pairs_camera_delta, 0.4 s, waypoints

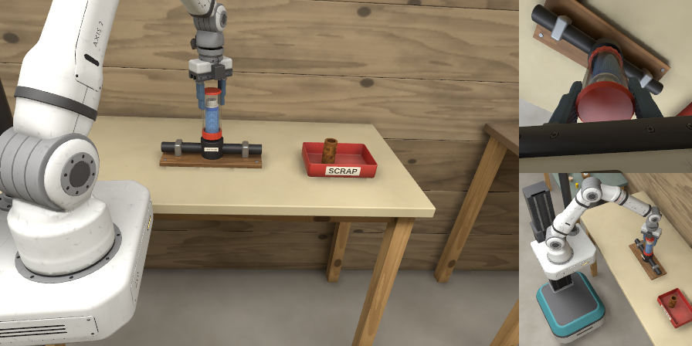R -135 -199 1036, -5 86 51, 77 -30 57, 55. Base. Camera 552, 5 -86 -52

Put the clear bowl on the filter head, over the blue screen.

position x=+0 y=+1 z=+1 rotation rx=-1.5 ry=+25.1 rz=+15.1 grip=-10 | base forward=+0 left=+0 turn_left=+0.0
